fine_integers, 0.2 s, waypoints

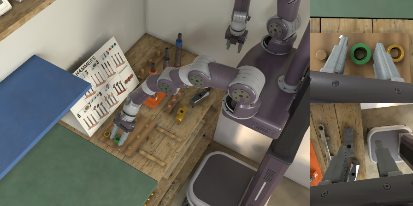R 257 -281 256, 0 -16 -99, -100 -8 1, 46. L 532 351 32, 11 58 -81, 98 -18 0, 46. Base. Camera -85 1026 1452, 32 -53 -79, -85 -53 1
25693,-28130,25621,22176,-20459,1688,4592,53170,35116,3205,-20510,-17035,-6686,4557,0,0,0

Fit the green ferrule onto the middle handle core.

25674,-28139,25624,22176,-20457,1683,4592,53182,35059,3211,-20490,-17034,-6746,677,3,-8,0
